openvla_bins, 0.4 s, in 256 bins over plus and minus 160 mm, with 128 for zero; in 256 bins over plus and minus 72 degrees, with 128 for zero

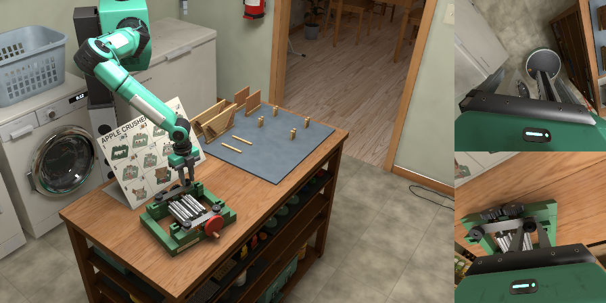R -148 106 1625, 8 86 50, 77 -37 52, 28. L -229 -748 2290, 0 82 58, 22 56 -80, 110. Base. Camera 1138, 0 -82 -58

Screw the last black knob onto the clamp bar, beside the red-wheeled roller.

128 128 128 128 128 128 93 128 128 128 128 128 128 255 128 128 128
